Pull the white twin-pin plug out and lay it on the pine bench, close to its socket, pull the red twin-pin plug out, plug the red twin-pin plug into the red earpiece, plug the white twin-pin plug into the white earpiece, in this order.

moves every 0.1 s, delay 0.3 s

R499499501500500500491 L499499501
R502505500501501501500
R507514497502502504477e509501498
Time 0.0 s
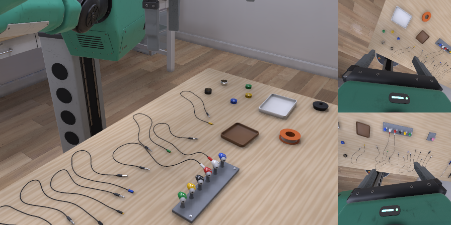C531 R498553403500600500470500405110e417530369 L558550490500600501470501405110e565509581

R512524493503504507500e514504496
R517533491504506508483e517503496
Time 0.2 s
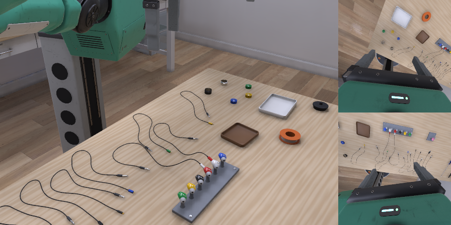C531 R498553403500600501469501405101e417530369 L558550490500600501470501405110e565509581

R519538490505507509500e519496498
R518539491505506510483 L499499502
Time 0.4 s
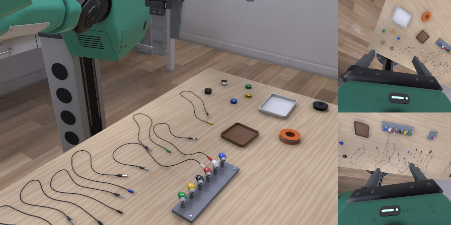C531 R500557401496600503467501405084e419530369 L558550490500600501470501405110e565509581

R517540491505506510500e525497498
R516540492505507509484e526504497
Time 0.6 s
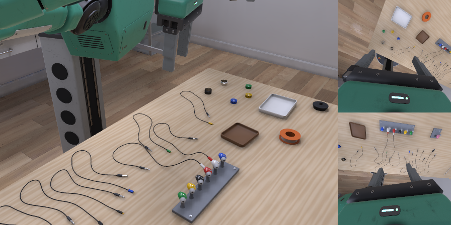C531 R505568398487599508461502408067e425531368 L558550490500600501470501405110e565509581

R516541492505507509500
R515541492505506509483e530507498
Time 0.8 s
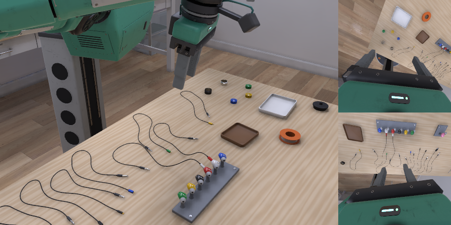C531 R509577396480597512457502410050e430530368 L558550490500600501470501405110e565509581

R514542494505506509500e532507499
R512542495505507509500
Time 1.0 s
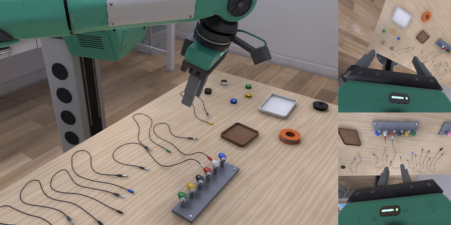C531 R512586394473595517452503412033e436531367 L558550490500600501470501405110e565509581

R509540496505507509500
R506536498504505508500e525517500
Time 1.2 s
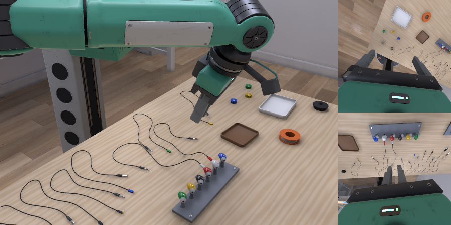C531 R516595392467592523448502415016e442532367 L558550490500600501470501405110e565509581

R503529500503504506500e519516500
R500520501502503504500
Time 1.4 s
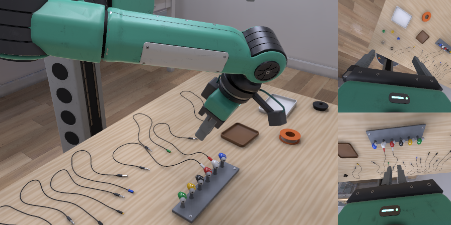C531 R517602391463589527444502417016e446533367 L558550490500600501470501405110e565509581

R500510501501502502500
R499504501
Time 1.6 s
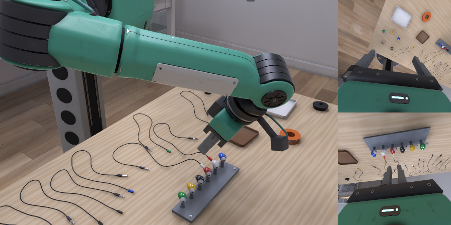C531 R519610391458586531441500419016e451536367 L558550490500600501470501405110e565509581

hold
hold
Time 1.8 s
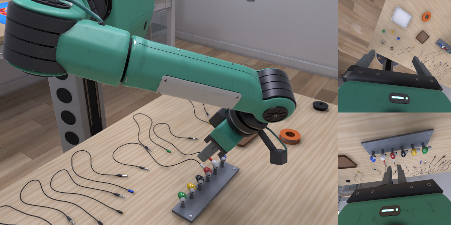C531 R519615391456584533439500420016e454539367 L558550490500600501470501405110e565509581

hold
hold
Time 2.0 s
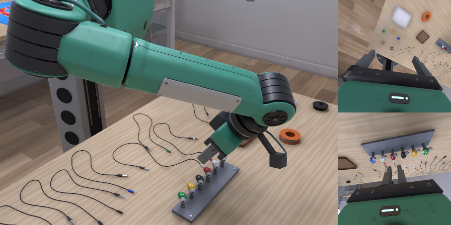C531 R519615391457584533439500421016e454539367 L558550490500600501470501405110e565509581

R500498502
R499497502
R499497502
hold
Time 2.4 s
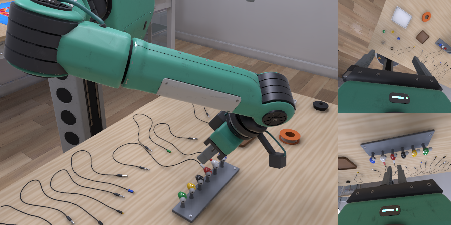C531 R519615391457584533439500421016e454539367 L558550490500600501470501405110e565509581

hold
R498506502
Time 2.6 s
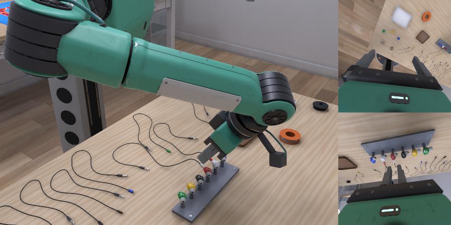C531 R519614391457584533439500421016e454539367 L558550490500600501470501405110e565509581

R496512503
R495513504500501500500
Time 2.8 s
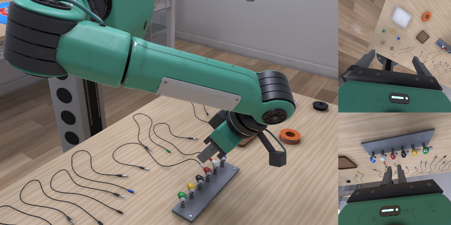C531 R519614391457584533439500421016e454539367 L558550490500600501470501405110e565509581

R496510504
R497506503
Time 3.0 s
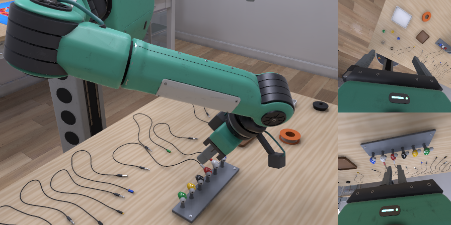C531 R518617391457584533439500421016e454540367 L558550490500600501470501405110e565509581

R497504503
hold
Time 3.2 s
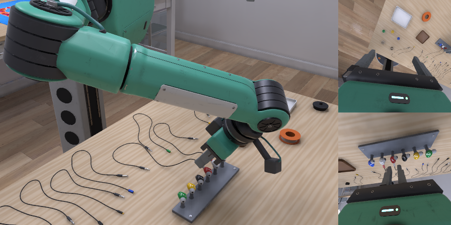C531 R517620392457584534439500421016e454541367 L558550490500600501470501405110e565509581

hold
R500498501500500500484
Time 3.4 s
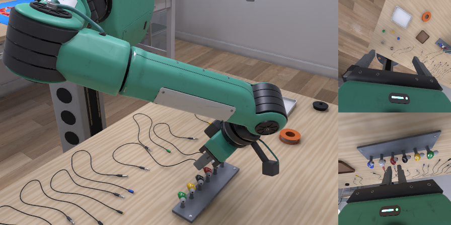C531 R517621392457584534439500421016e453541367 L558550490500600501470501405110e565509581

hold
hold
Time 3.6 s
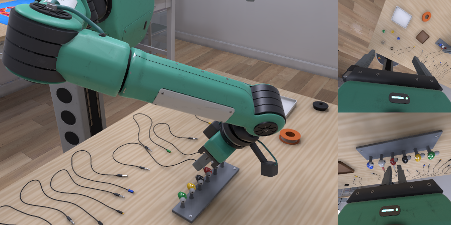C531 R517621392457584534439500421016e453541367 L558550490500600501470501405110e565509581

hold
hold
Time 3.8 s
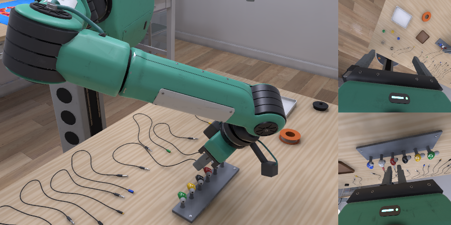C531 R517621392457584534439500421006e453541367 L558550490500600501470501405110e565509581

hold
R498498502
R496497503
R494496505
R492495506499500499500
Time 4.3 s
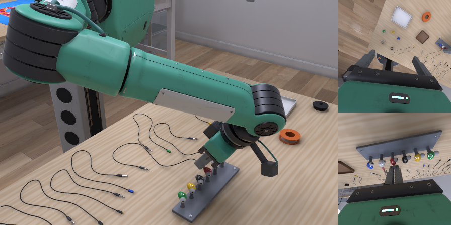C531 R517621392457584534439500421004e453541367 L558550490500600501470501405110e565509581

R491498504495500494500
R490503500491500488500
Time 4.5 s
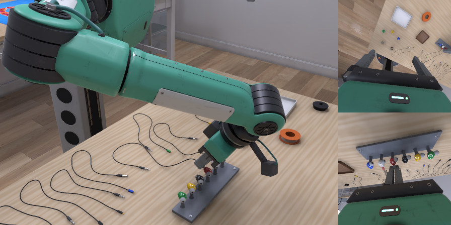C531 R516621393457584533439500421004e453541367 L558550490500600501470501405110e565509581

R489509496489500486500e465512497
R488512492488500485500e463517498
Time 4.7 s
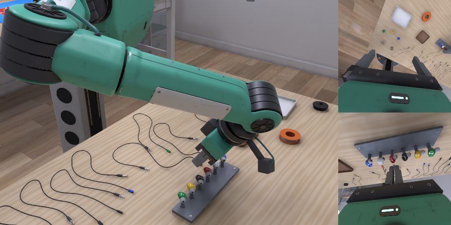C531 R515620394458584533439500421004e451541366 L558550490500600501470501405110e565509581

R489515491488500485500
R491516491488500485500
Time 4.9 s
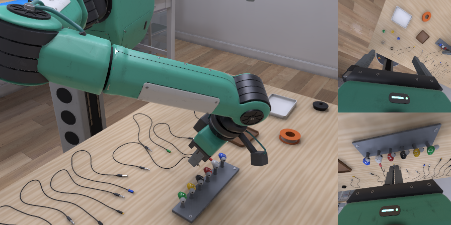C531 R512621393468591525439500421004e440544365 L558550490500600501470501405110e565509581

R494515493488500485500
R497512496488500486500
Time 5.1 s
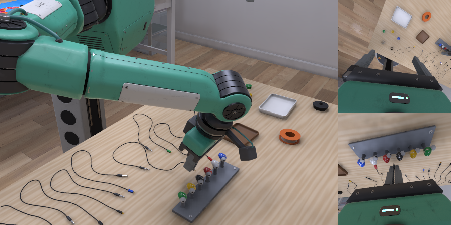C531 R510624392476595519439500421004e436546365 L558550490500600501470501405110e565509581

R498510498493500491500
R500507500498500497500
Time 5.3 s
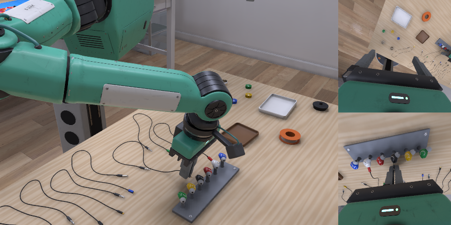C531 R508629389489599508439500421004e425549366 L558550490500600501470501405110e565509581

hold
hold
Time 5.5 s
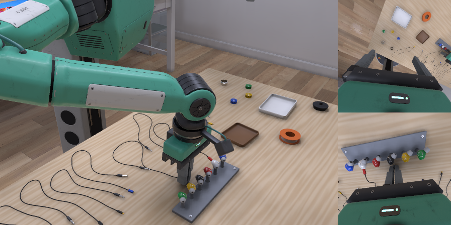C531 R508631388497600502439500421004e422550366 L558550490500600501470501405110e565509581

R500501501500500500511
hold
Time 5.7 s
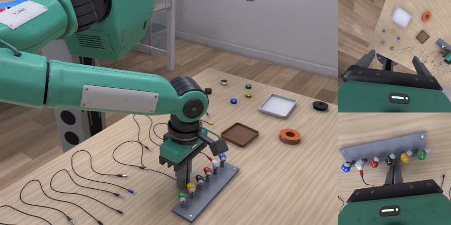C531 R508632388500600500439500421004e421550366 L558550490500600501470501405110e565509581

hold
hold
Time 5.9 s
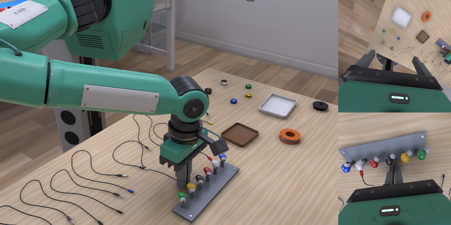C531 R508632388500600500439500421005e422550366 L558550490500600501470501405110e565509581

R500500501
R499493501
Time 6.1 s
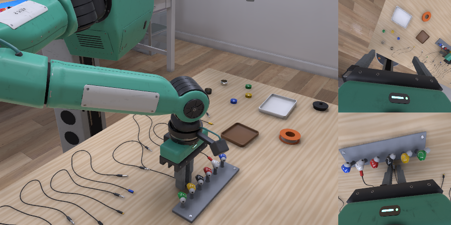C531 R508632388500600500439500421014e422550366 L558550490500600501470501405110e565509581

R499484502501500501500
R501474504504500505500
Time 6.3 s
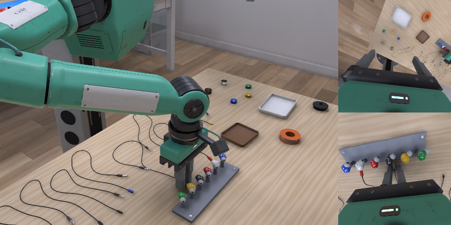C531 R508632388500600500439500421014e422550366 L558550490500600501470501405110e565509581

R504469506508500510500 L499499502
R511470509510500513500
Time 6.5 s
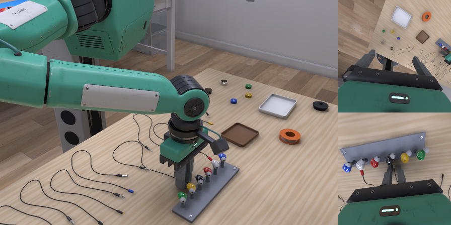C531 R508631388500600500439500421015e421550366 L558550490500600501470501405110e565509581

R518475512511500514500e545483497
R525483515511500514500e553483499
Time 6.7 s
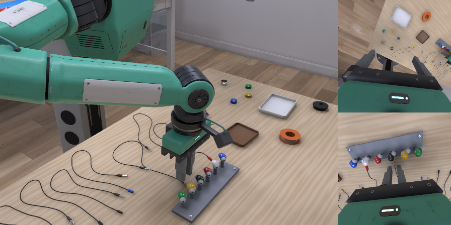C531 R508625389495600504439500421015e422550366 L558550490500600501470501405110e565509581

R529490517510500513500e558485503
R524499515507500510500e546493504
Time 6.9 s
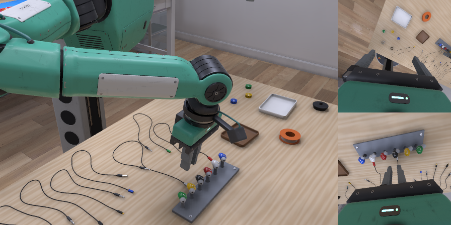C531 R512617391482597514439500421015e433545365 L558550490500600501470501405110e565509581

R516503510505500506500e533498504
R506504506e516500502
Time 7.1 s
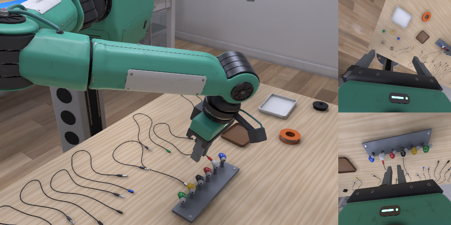C531 R519616395472594522439500421015e445542366 L558551490500600501470501405110e565509581

hold
R499499501500500500500
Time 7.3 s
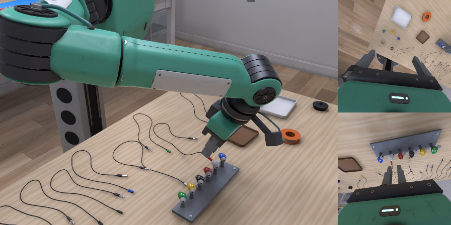C531 R523616397467591525439500421015e452541367 L558550490500600501470501405110e565509581

hold
hold
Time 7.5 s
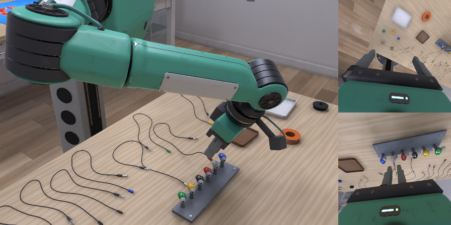C531 R523617397467591526439500421015e453542367 L558550490500600501470501405110e565509581

R498505503
R495510505
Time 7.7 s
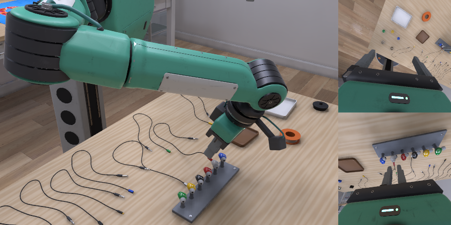C531 R523617397466591526439500421015e453542367 L558550490500600501470501405110e565509581

R495509504
R496506503
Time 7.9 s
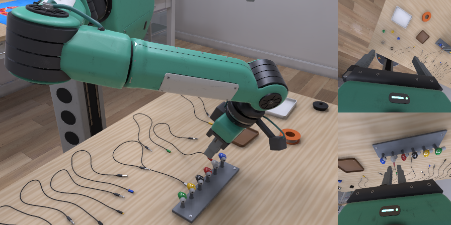C531 R523618398467591526439500421015e453542367 L558550490500600501470501405110e565509581

hold
R499500501
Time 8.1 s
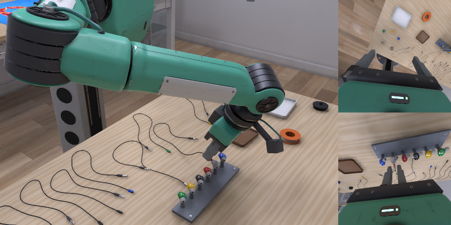C531 R522620398466591526439500421015e453543367 L558550490500600501470501405110e565509581

R500499501500500500485
hold
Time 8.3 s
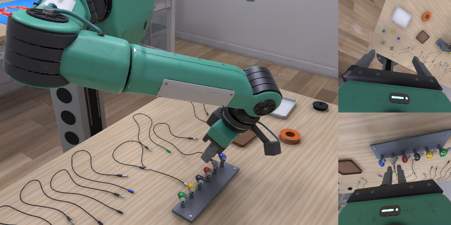C531 R522621399466591526439500421015e453543367 L558550490500600501470501405110e565509581

hold
hold
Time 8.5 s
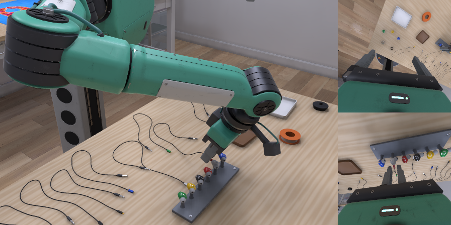C531 R522621399466591526439500421005e453543367 L558550490500600501470501405110e565509581

hold
hold
